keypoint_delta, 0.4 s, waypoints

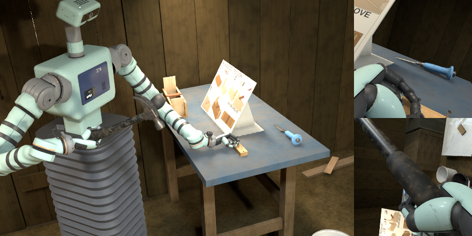R -309 593 1245, 43 -32 85, 75 65 -13, 0, tips 33 56 80, 18 29 62, -2 29 60. L 211 948 1682, 80 38 -46, -54 13 -83, 0, tips 14 -33 90, 16 -43 92, 6 -37 56. Base. Camera 973, -3 42 91, 100 8 0

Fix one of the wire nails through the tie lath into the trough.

R501497501497502501498501500t497507496i500498491m499502491 L500496502t502491495i502509494m500499497 B500500500
